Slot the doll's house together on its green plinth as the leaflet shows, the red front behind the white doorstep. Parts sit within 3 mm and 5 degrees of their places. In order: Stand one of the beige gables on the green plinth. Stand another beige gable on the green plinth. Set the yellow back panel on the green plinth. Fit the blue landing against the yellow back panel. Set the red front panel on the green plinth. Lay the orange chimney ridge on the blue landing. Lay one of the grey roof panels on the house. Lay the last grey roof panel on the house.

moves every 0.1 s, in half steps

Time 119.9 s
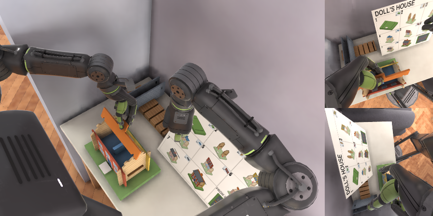C554 R526656357508573568491568427096t515488623i524606624m507606625r490540566l479539559e572624295 L481682363490581442437450441002t515463624i523447625m506445625r490457556l478458551e392630378

L499506496501502502500
L499506498
L499508498t502489497m499506497
L498510499
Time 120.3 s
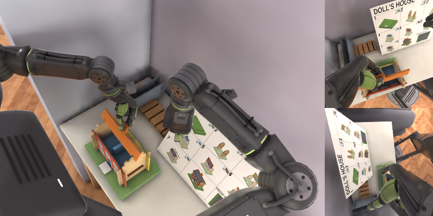C554 R526656357508573568491568427096t515488623i524606624m507606625r490540566l479539559e572624295 L482684362490581442437450441002t515463624i523447625m506445625r490457556l478458551e393631378

hold
hold
L499498498
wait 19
Lt501489496i499507497
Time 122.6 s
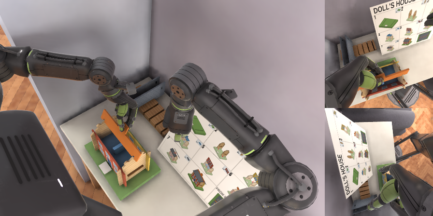C554 R526656357508573568491568427096t515488623i524606624m507606625r490540566l479539559e572624295 L482685362490581442437450441002t515463624i523447625m506446625r490457556l478458551e393631378

hold
hold
hold
L499498498499502502500
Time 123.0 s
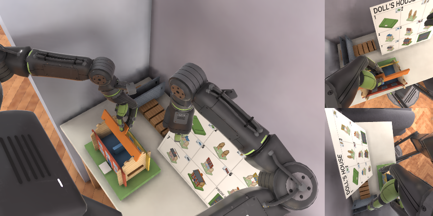C554 R526656357508573568491568427096t515488623i524606624m507606625r490540566l479539559e572624295 L482685362490581442437450441002t515463624i524448625m506446625r490457556l478458551e393631378

L499498498498502501500
L498498499498502501500
L498498499498504501500
hold
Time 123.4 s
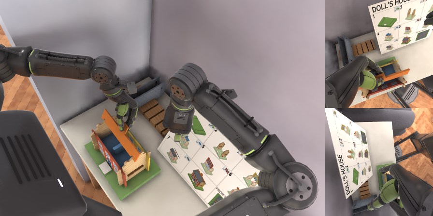C554 R526656357508573568491568427096t515488623i524606624m507606625r490540566l479539559e572624295 L481685362487580441436448444002t514463624i524448625m506446625r490457556l478458551e394632378

hold
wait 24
L499502498499498502500
L501506498
L500506500501498502500
